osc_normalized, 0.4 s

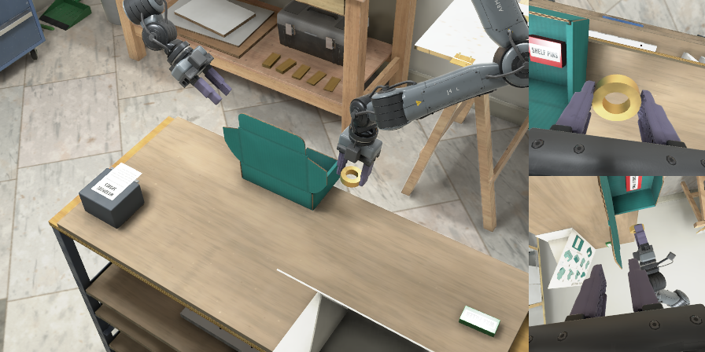R 366 -146 303, -4 82 -57, -100 -4 2, 30. L 276 183 127, 11 -10 -99, -4 99 -11, 54. Base. Camera 1332 778 1380, -53 -45 -72, -59 80 -6

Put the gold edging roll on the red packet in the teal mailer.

[0.000, 0.000, 0.000, 0.000, 0.000, 0.000, 0.36, 0.024, -0.546, 0.003, -0.092, -0.005, 0.000, -0.03, 0.000, 0.000, 0.000]
